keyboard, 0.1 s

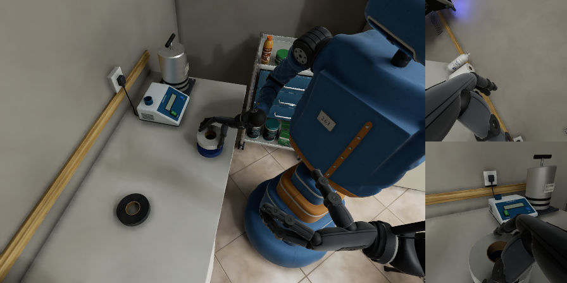R -1 797 635, -57 74 -36, -64 -11 76, 96, tips 16 -14 120, 28 97 126, 6 114 123, -18 111 119. L 151 395 185, -55 -2 84, 83 -14 54, 96, tips 17 13 122, 29 -106 124, 6 -107 125, -18 -107 121. Camera 881, 1 79 61, 100 -1 0

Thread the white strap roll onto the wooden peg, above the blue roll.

R> f8 x8
